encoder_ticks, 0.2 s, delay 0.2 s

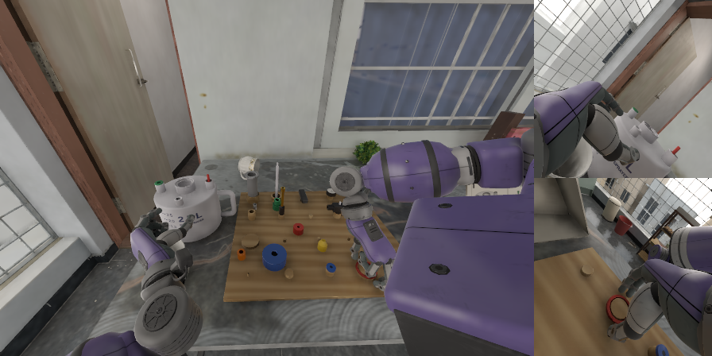R joints 95 110 -85 123 108 -96 -145, 182 -431 28, 0 -1 -100, -91 41 0, 57, tips 15 10 124, 24 82 126, 6 83 125, -10 40 66. L joints 87 11 -83 106 -35 -75 158, 560 -159 148, 61 -78 -13, -79 -59 -19, 41, tips 15 -8 125, 15 -86 126, 6 -44 75, -10 -40 66. Torso joints 286. Base. Head -48 31. Camera 182 -67 442, 58 -64 -51, -74 -67 0
3130,3296,1086,3442,3275,961,399,57,15,10,124,24,82,126,6,83,125,-10,40,66,3037,2170,1105,3256,1655,1199,3841,41,15,-8,125,15,-86,126,6,-44,75,-10,-40,66,286,0,0,2048,1502,2397

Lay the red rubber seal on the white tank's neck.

3128,3295,1082,3444,3272,968,399,44,15,17,124,24,75,126,6,75,125,-10,41,66,3037,2170,1105,3256,1655,1199,3841,41,15,-8,125,16,-85,125,6,-44,75,-10,-40,66,286,0,0,2048,1503,2397
